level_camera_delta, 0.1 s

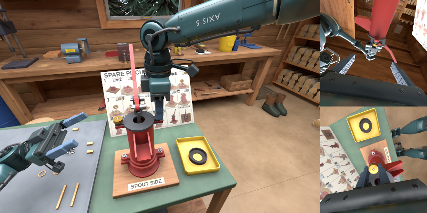R -4 260 349, 1 100 -1, 9 -1 -100, 25. L -231 283 302, 90 -41 18, -19 0 98, 104. Base. Head -11 34. Camera 509, 0 57 82, 100 0 0

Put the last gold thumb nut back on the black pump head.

R499501500500500500493 L500500500 B500500500 E500500
